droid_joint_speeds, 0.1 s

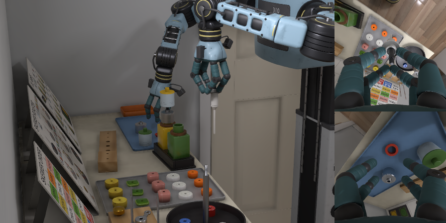R joints 78 57 -105 114 62 -74 23, 430 -253 906, 12 -15 -98, 76 65 0, 44, tips 19 -30 131, 19 30 131, -19 30 131, -19 -30 131. L joints 88 57 -76 112 94 -102 -9, 439 222 1122, 0 0 -100, -43 90 0, 16, tips 18 17 130, 19 -15 130, -19 -8 128, -19 6 129. Torso joints 787. Base. Camera 1055 1569 1521, -33 -90 -30, -94 35 -2

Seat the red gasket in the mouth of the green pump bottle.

[0.01, 0.00, -0.01, 0.00, 0.00, 0.00, 0.00, 0.60, 0.000, 0.000, 0.000, 0.000, 0.000, 0.000, 0.000, 0.000, 0.000, 0.000, 0.000, 0.000, 0.00, 0.00, 0.00, 0.00, 0.00, 0.00, 0.00, 0.99, 0.000, 0.000, 0.000, 0.000, 0.000, 0.000, 0.000, 0.000, 0.000, 0.000, 0.000, 0.000, 0.000, 0.000, 0.000, 0.00]
